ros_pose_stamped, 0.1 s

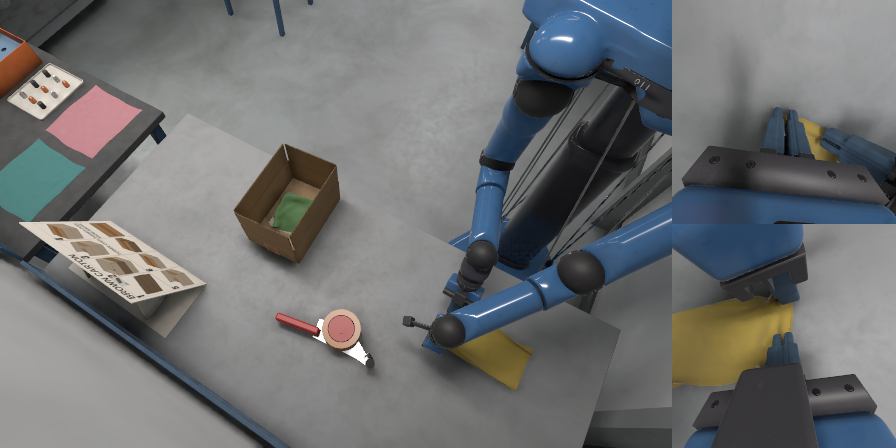R 445 -147 20, 57 4 -82, -5 -99 -9, 4. L 521 -167 15, -12 -7 -99, -99 1 12, 8. Base. Camera 826 -233 1239, -35 -26 -90, -51 86 -5
right_pose: {position: {x: 0.4451, y: -0.1473, z: 0.0197}, orientation: {x: -0.954, y: 0.038, z: -0.295, w: 0.034}}
right_gripper: {position: 0.0038}
left_pose: {position: {x: 0.5207, y: -0.1665, z: 0.0154}, orientation: {x: 0.704, y: -0.707, z: -0.019, w: 0.068}}
left_gripper: {position: 0.0082}
base: {forward: 0.0000, left: 0.0000, turn_left: 0.000}

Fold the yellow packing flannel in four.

right_pose: {position: {x: 0.4457, y: -0.1462, z: 0.0235}, orientation: {x: -0.957, y: 0.026, z: -0.290, w: -0.005}}
right_gripper: {position: 0.0060}
left_pose: {position: {x: 0.5231, y: -0.1606, z: 0.0254}, orientation: {x: 0.699, y: -0.709, z: -0.004, w: 0.094}}
left_gripper: {position: 0.0042}
base: {forward: 0.0001, left: -0.0001, turn_left: 0.000}
